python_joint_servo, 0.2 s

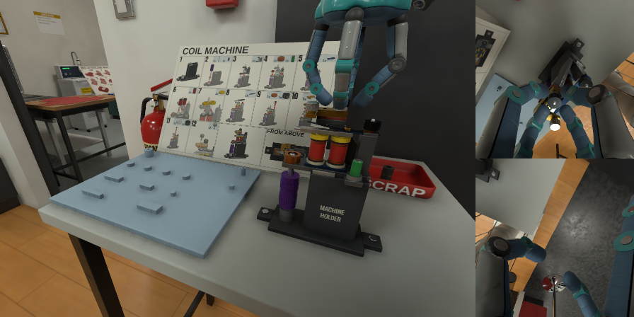R joints 111 71 -91 113 -65 84 -9, 403 -240 244, 0 -1 -100, -34 -94 1, 30, tips 0 -21 111, 94 0 111, 0 22 111, -93 0 111. L joints 93 26 -67 82 -86 97 -23, 456 17 186, -1 -1 -100, -14 -99 1, 22, tips 0 18 123, 18 0 123, 0 -18 123, -17 0 123. Torso joints 476. Base. Head 22 24. Camera 162 35 224, 85 34 -41, 37 -93 0
right.servo_j([1.933, 1.238, -1.592, 1.970, -1.134, 1.471, -0.165])
right.gripper.move(0.030)
right.move_thumb(0.000, -0.021, 0.111)
right.move_index(0.094, 0.000, 0.111)
right.move_middle(0.000, 0.022, 0.111)
right.move_ring(-0.093, 0.000, 0.111)
left.servo_j([1.627, 0.450, -1.165, 1.431, -1.495, 1.692, -0.400])
left.gripper.move(0.022)
left.move_thumb(0.000, 0.018, 0.123)
left.move_index(0.018, 0.000, 0.123)
left.move_middle(0.000, -0.018, 0.123)
left.move_ring(-0.017, 0.000, 0.123)
torso.move(0.476)
base.move(0.000, 0.000, 0.000)
head.move(0.384, 0.420)

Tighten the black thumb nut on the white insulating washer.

right.servo_j([1.935, 1.238, -1.591, 1.970, -1.132, 1.473, -0.165])
right.move_thumb(0.000, -0.022, 0.111)
right.move_index(0.097, 0.000, 0.108)
right.move_ring(-0.097, 0.000, 0.108)
left.servo_j([1.635, 0.457, -1.175, 1.436, -1.486, 1.680, 0.055])
left.move_middle(0.000, -0.017, 0.123)
